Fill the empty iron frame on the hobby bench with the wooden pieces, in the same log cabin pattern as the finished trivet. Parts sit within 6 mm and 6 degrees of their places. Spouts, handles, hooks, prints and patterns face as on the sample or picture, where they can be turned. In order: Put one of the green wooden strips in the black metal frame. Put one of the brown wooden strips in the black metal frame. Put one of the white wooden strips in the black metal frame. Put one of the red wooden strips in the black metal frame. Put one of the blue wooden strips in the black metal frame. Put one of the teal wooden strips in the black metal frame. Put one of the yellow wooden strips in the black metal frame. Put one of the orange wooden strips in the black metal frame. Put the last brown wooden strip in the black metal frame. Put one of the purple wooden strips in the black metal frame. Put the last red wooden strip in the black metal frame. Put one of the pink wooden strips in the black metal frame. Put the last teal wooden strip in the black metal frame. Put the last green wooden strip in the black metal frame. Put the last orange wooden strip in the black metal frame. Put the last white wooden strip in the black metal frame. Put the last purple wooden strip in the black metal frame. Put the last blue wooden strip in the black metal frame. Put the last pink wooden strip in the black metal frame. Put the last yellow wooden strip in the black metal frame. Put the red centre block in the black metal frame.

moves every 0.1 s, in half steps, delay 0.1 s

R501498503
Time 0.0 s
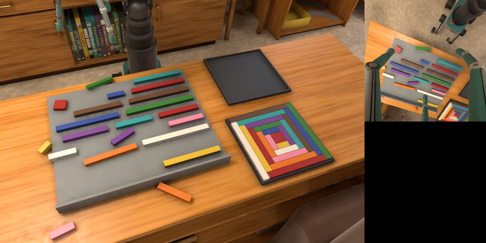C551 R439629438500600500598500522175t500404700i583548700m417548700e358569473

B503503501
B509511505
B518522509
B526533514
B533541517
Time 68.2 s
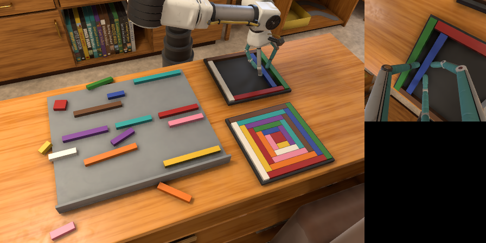C551 R585688465532594510410533472033t500477700i520512700m480512700e482602423

R530498512
R524500511
R516498508
hold
hold
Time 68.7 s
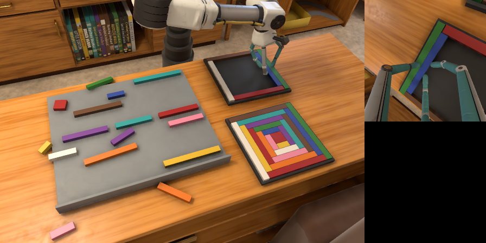C551 R589688466531594510410533472034t500477700i520512700m480512700e486602424

Rm500499499
Ri500499499
hold
Rm500498500
Rt500497500i504500500m496500500
R497498501
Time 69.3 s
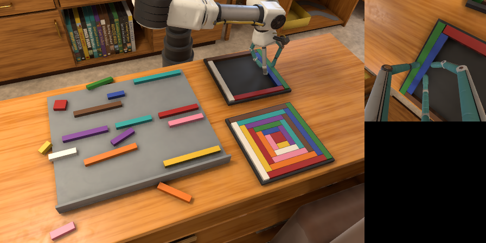C551 R589688466531594510410533472035t500476700i520512699m479512699e486602424

R491484500498498499500i504500500m496500500
R486462498497494501500
R465446495498484504500i500501500m500501500
R434448489497472505500i499501500m501501500
R406460485497462507500e418484486
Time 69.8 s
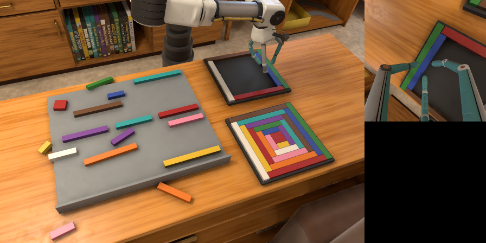C551 R583681465530595511412532465041t500474700i524513699m476513699e481599423

R393474484496456509500
R392484485496452509500
R396490487495452511500
R398494486493452510500
R400496487494452508500
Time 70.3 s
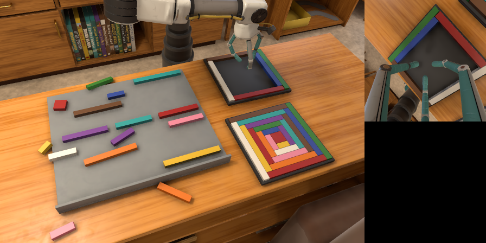C551 R560678462519597516427525436041t500474700i523513699m477513699e463598421

R402498488492452507500e424500502
R404498489492452507500e431496506
R406498489492454507500
R408498490492454507500
R407498488492454507500
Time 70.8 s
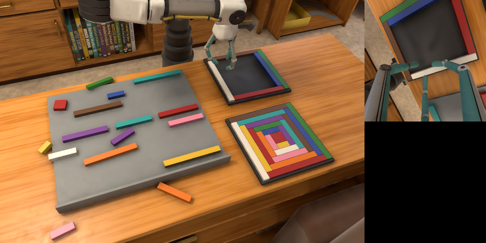C551 R539678459510598515452518414041t500474700i523513699m477513699e448597422

R407498488490452507500
R406498489489452504500
R405498491489452504500e419496522
R403498490489452504500e410494527
R401498490489452504500
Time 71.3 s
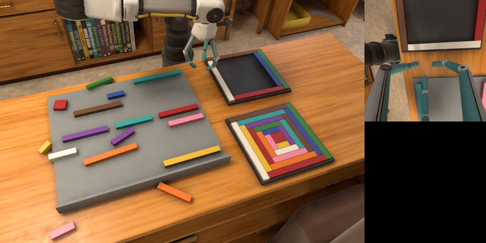C551 R518678455503599510484510402041t500474700i523513699m477513699e431597426

R398500488490454502500
R395502489490454502500
R390504489490454502500
R387508487489452499500
R395516489491458500500e382522580
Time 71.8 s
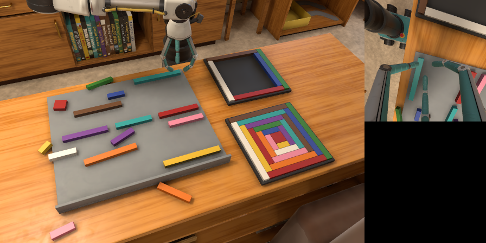C551 R498679452500600504514504401041t500474700i523513699m477513699e408600437

R417530493494466499500e408520570
R449532496496478500500e438518548
R476522500497488501500
hold
hold
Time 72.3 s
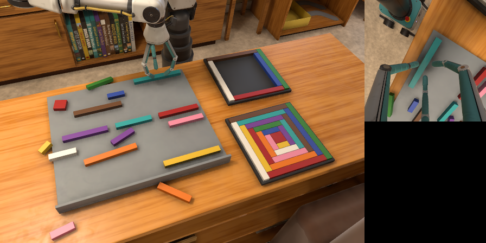C551 R484684450501600500533500406041t500474700i523513699m477513699e396603446

hold
R504514502
R504526502
R504530502
R502522501
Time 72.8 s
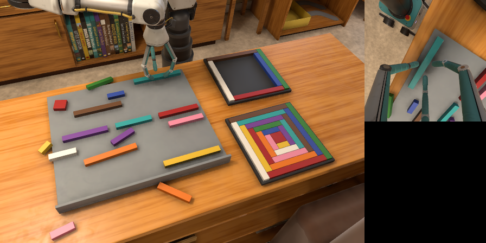C551 R484687450500600500533500406041t500474700i523513699m477513699e397604445

R502512501
hold
hold
hold
hold
Rt500504500i496498500m504498500
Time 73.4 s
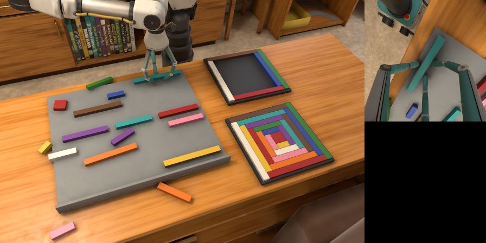C551 R484689450500600500533500406041t500474700i523513699m477513699e397605445

hold
Rt500504500
Rt500504500
Rt500505500
Rt500505500
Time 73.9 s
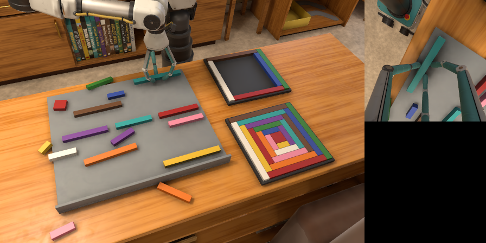C551 R484689450500600500533500406030t500480700i519512699m481512699e397605445

Rt500505500
Rt500505500i500498500m500498500
Rt500506499m501497500
Rt500507498i499496500m501496500
Rt500509497i499495500m501495500
Ri499494500m501494500
Rt500509497
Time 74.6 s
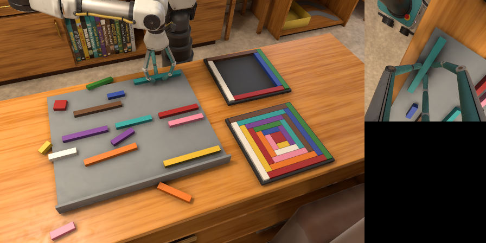C551 R484689450500600500533500406028t500483701i519512700m481512700e397605445

hold
R503486503
R506464505
R528446511
R562442522499502502500
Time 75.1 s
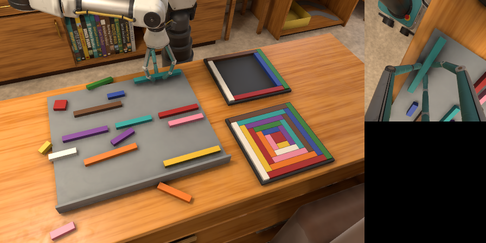C551 R485685450500600500533500406029t500484700i519512700m481512701e398603444

R594452530e608460429
R617466537
R625478540499502502500
R626488543499502502500
R626494543e654482448
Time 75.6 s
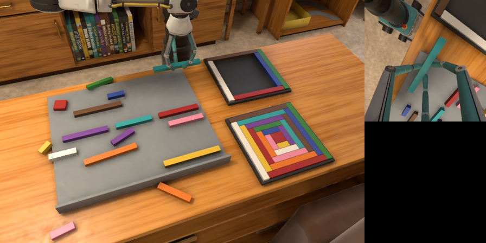C551 R508678457498600499532500405029t500484700i519512700m481512701e427596428

R626496543
R626498543499502502500
R627498541
R628500542e648494495
R628500542
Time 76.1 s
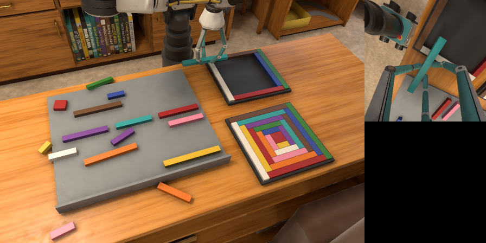C551 R534678465496600499531500405029t500484700i519512700m481512701e461593422

R626502543500502500500
R624506542
R609514537
R582526527498500499500
R551528519
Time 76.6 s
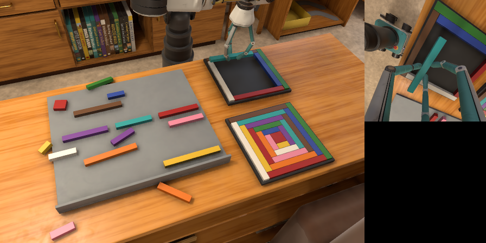C551 R558680473495600499530500405029t500484700i519512700m481512701e488595426

hold
hold
hold
hold
R502506501
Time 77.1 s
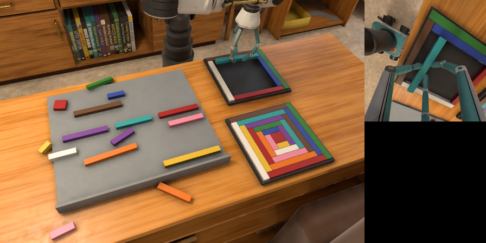C551 R561683474496600499530500405029t500484700i519512700m481512701e491596426

R504514502
R503518503499500502500
R503516503
R506510505
R509504504500500500500
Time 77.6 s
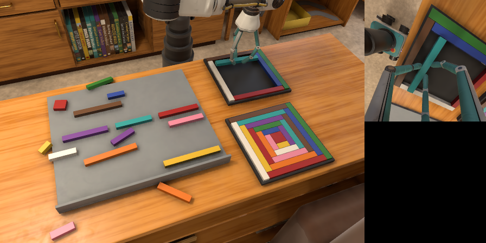C551 R561686474495600498530500405029t500484700i519512700m481512701e492598426

R505504504502500496500
R501506503502500492500
R497514501502500492500
R497518501
R497516501501500498500
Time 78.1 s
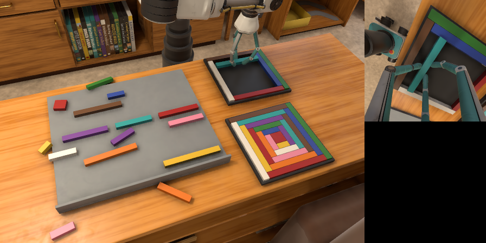C551 R562688474499600499530500405028t500484700i519512700m480512701e490600426

R499508502
hold
hold
Rt500503500i500500499m500500499
Rt500499500i500500501m500500501
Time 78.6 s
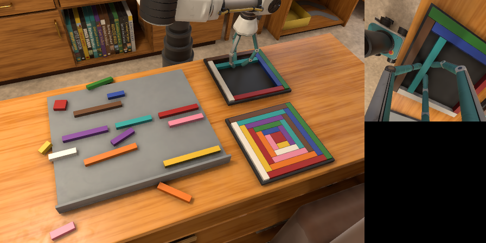C551 R561689474499600500530500405029t500483701i519513700m481513700e490601425

Ri501500500m499500500
Rt500499499i502500500m498500500
Rt500498500i502501500m497501500
Rt500497500i503501500m497501500
Rt500497500i503501500m497501500
Rt500496499i501500499m500500499
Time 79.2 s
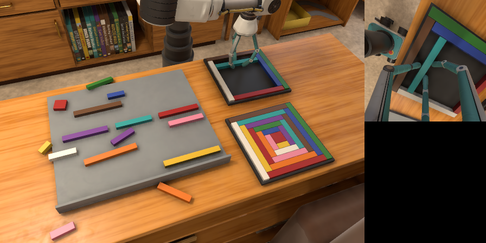C551 R561690474499600500530500405037t500479700i523514700m477514701e490601425

Ri498498499m503498499
Rt500499499i497498499
R502498501505500503500
R503496499514500504500t500501500
R503494495523500506500
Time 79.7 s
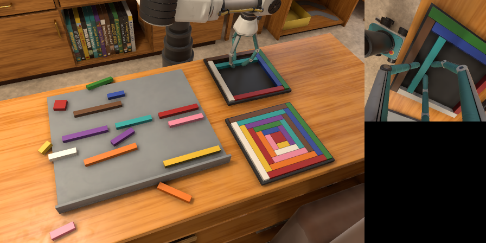C551 R561689474498600502530503405034t500477699i521512699m480512700e489602425

R503492493533500509500
R504492491539500511500
R503496493541500512500
R502496501535500510500
R496498514e495524497
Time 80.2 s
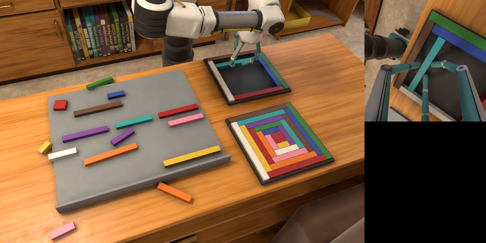C551 R561688474491595530529531409034t500477699i520512699m480512700e485611424

R494498523
R494498528
R495498526
R497498521
R498500514
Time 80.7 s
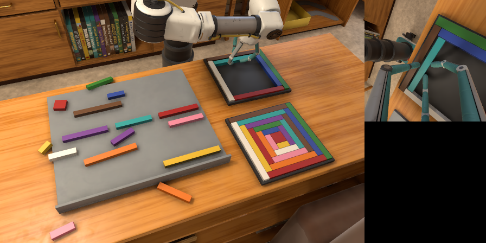C551 R560688478490594532529533410034t500477699i520512699m480512700e485612423

hold
hold
hold
R501498498t500496500i502501500m497501500
R502492496i503501500
R500472491
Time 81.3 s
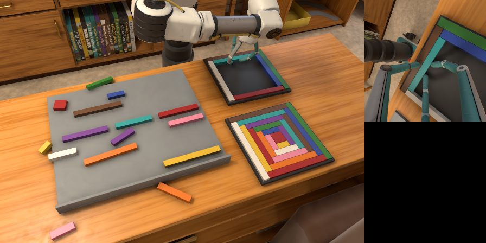C551 R560688479490594532529533410039t500474699i522513699m478513700e485612423

R495450482497500501500i501500500
R481444450496500500500
R466452416494500499500
R455468389492500498500
R449480377490498498500e419478489
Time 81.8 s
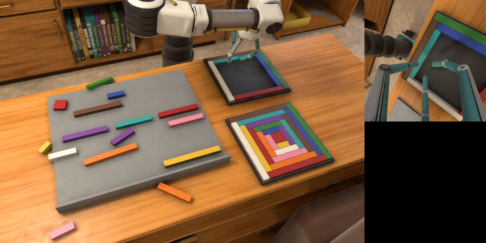C551 R555679466491595529529530409041t500473699i523513699m477513700e476607422

R449488373490498498500e422480493
R449492373488498497500
R449496373488500497500
R448496375488500497500
R449496373487498499500
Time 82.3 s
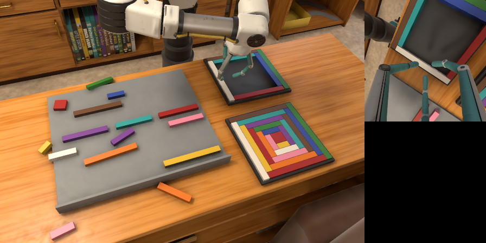C551 R544678439493597522530523407041t500473699i523513699m477513700e460604421

R448496375487498499500
R450498374486498496500
R448498375486498496500
R448498375486498496500e458494505
R448496375486500496500e467492505
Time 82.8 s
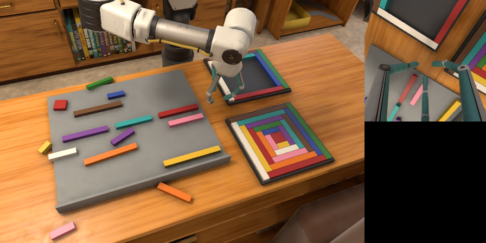C551 R532678408496599513532513406041t500473699i523513699m477513700e450603421

R449496373487500499500e476492504
R449498373488500497500
R449500373488498497500
R448502375488498497500
R448506375488498497500
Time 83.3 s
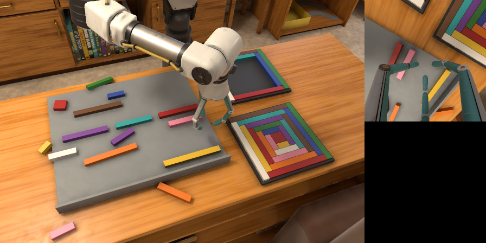C551 R523678383498600506533506406041t500473699i523513699m477513700e446602422

R450512380488500497500
R460526405490500498500
R473534435
R487528465
R495514487
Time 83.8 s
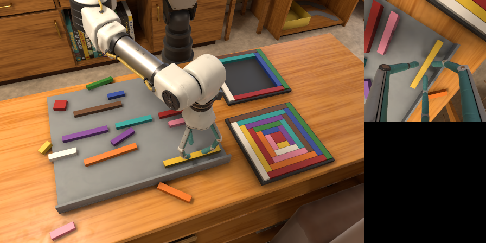C551 R515683364500600501533501406041t500473699i523513699m477513700e447606422

R501502498497500501500
R501498503
hold
hold
R503512503
R505524504
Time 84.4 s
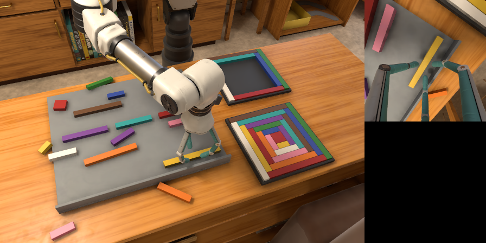C551 R515684363500600500533500406041t500473699i523513699m477513700e447606422

R505528504
R503522503
hold
hold
hold
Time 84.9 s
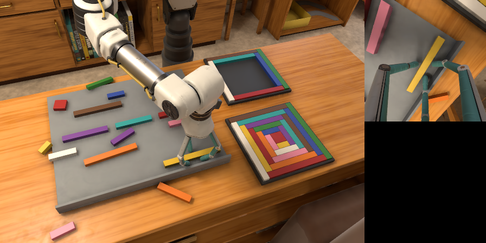C551 R515689364500600500533500406041t500473699i523513699m477513700e447608421

hold
Rt500503501i496498500m504498500
hold
Rt500503501
Rt500505500
Rt500505500
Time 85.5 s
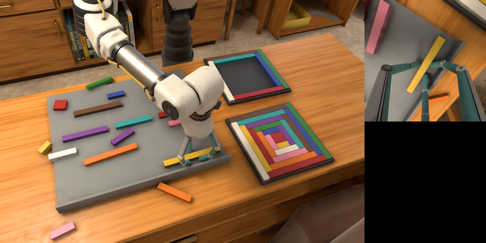C551 R515689364500600500533500406032t500478700i519511699m481511700e447608421

Rt500505500
Rt500505500
Rt500506499
Rt500507498i500499500m500498499
Rt500508498i500497500m500497499
Rt500508498i500496500m500495499
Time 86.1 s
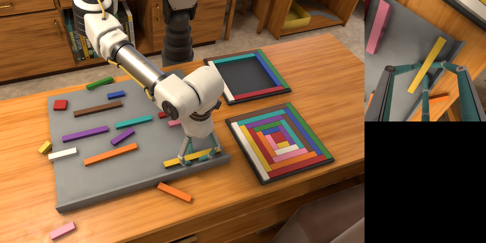C551 R515689363500600500533500406029t500484700i519513700m481513699e447608421

Rt500508498i500494500m500494499
Rt500508498i500493500m501492499
Ri499492500m502492499
R502484505
R503460508500504500500
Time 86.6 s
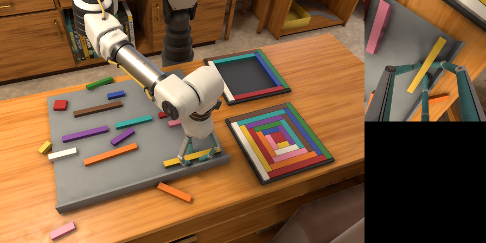C551 R515688364500600500533500406028t500483701i519511701m481511700e447608421

R512442527498514499500
R522440557499528502500
R532452583499540502500
R539468597499546502500
R539480597500548500500e490482502
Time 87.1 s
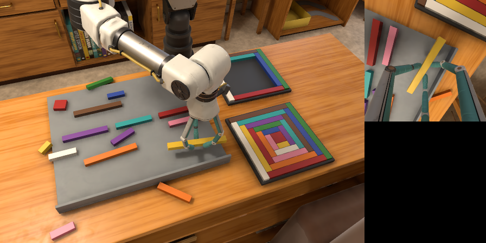C551 R520679375499600499514499401028t500483701i519511701m481511700e444603422

R539488597502548501500
R538492595502548501500
R539494593502546501500
R536496589502546501500
R535498587502548501500
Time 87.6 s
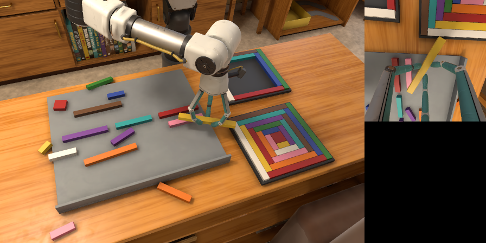C551 R527678394499600500480500402028t500483701i519511701m481511700e444600422

R535498587502548501500
R536498585502548501500
R536498585502548501500
R536498585502548501500
R535498587502548501500
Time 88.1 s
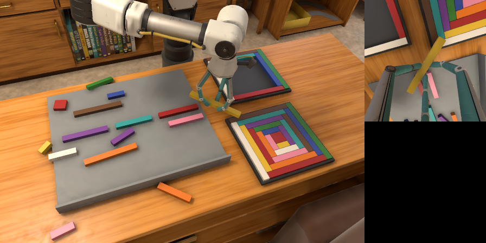C551 R535678413498600502445500417028t500483701i519511701m481511700e448599422

R534496588502548501500e529490498
R536496589502548501500
R536498589502546501500
R537500592502546501500
R538502595502548501500
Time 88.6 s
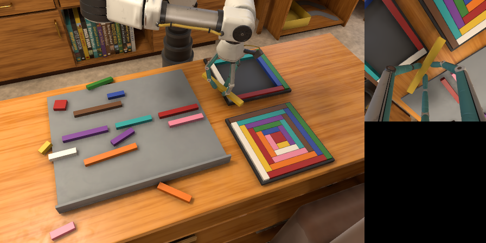C551 R542678430498600503422500437028t500483701i519511701m481511700e455597422

R539502597502548501500
R541504603502548501500
R538512595502542501500
R531524576502534501500
R520528551500522500500
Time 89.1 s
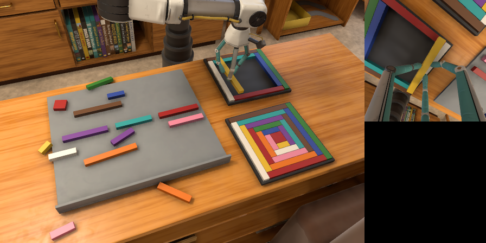C551 R550681450499600504406500466028t500483701i519511701m481511700e466597422

R510518527500512500500
hold
R502500505
hold
hold
R499506502496500498500
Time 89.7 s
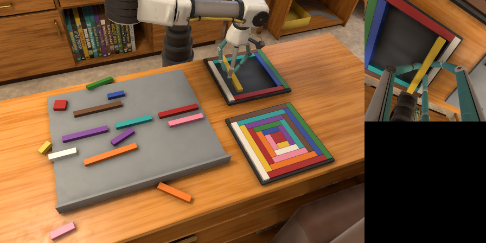C551 R551683452499600504405500470028t500483701i519511701m481511700e468598421

R499514502494500499500
R500518500
R500516500
R503510495
R503504493498500499500
